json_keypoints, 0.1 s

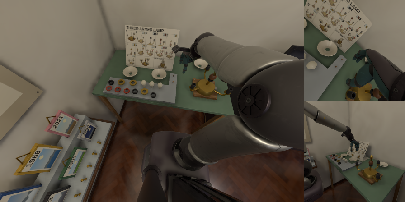R 526 45 992, 0 -1 -100, 99 12 0, 66, tips 15 6 124, 24 87 125, 6 87 125, -10 40 66, -22 39 60. Base. Camera 7 163 1427, 49 7 -87, 14 -99 0
{"arm": {"points": [525.4, 45.9, 1112.4, 482.8, 39.7, 992.4, 568.2, 50.0, 992.4], "thumb": [14.8, 6.1, 124.4], "index": [23.9, 87.0, 125.1], "middle": [6.4, 87.2, 125.1], "ring": [-10.1, 40.5, 65.9], "little": [-21.7, 38.7, 59.7]}, "base": [0.0, 0.0, 0.000]}

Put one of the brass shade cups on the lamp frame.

{"arm": {"points": [520.6, 112.7, 1093.2, 479.8, 99.3, 973.2, 561.5, 126.1, 973.2], "thumb": [14.9, 6.2, 124.5], "index": [23.9, 86.9, 125.1], "middle": [6.4, 87.4, 125.1], "little": [-21.2, 38.7, 59.1]}, "base": [-0.1, -0.1, 0.000]}
